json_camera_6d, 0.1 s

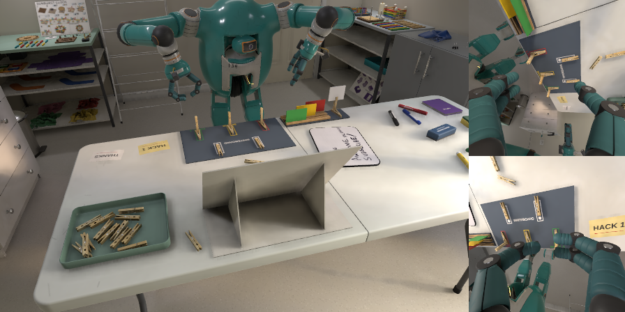R -171 -219 1173, 29 77 57, -95 32 5, 18, tips 0 -18 129, 12 17 131, -12 17 130. L 226 -314 1204, -37 66 66, -12 67 -73, 88, tips 0 53 145, 12 -52 147, -12 -52 147. Base. Camera 1451, -3 -82 -57
{"right": {"position": [-0.171, -0.219, 1.173], "rotation": [0.137, 0.551, -0.823, -0.947, 0.317, 0.055], "gripper": 0.018, "thumb": [0.000, -0.018, 0.129], "index": [0.012, 0.017, 0.131], "middle": [-0.012, 0.017, 0.130]}, "left": {"position": [0.226, -0.314, 1.204], "rotation": [0.922, 0.350, 0.165, -0.122, 0.667, -0.735], "gripper": 0.088, "thumb": [0.000, 0.053, 0.145], "index": [0.012, -0.052, 0.147], "middle": [-0.012, -0.052, 0.147]}, "base": [0.000, 0.000, 0.000]}

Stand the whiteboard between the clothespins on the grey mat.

{"right": {"position": [-0.171, -0.219, 1.173], "rotation": [0.137, 0.551, -0.823, -0.947, 0.317, 0.055], "gripper": 0.018, "thumb": [0.000, -0.018, 0.130], "index": [0.012, 0.017, 0.131], "middle": [-0.012, 0.017, 0.131]}, "left": {"position": [0.226, -0.313, 1.204], "rotation": [0.922, 0.350, 0.165, -0.122, 0.667, -0.735], "gripper": 0.088, "thumb": [0.000, 0.053, 0.146], "index": [0.012, -0.052, 0.147], "middle": [-0.012, -0.052, 0.147]}, "base": [0.004, 0.035, -0.006]}
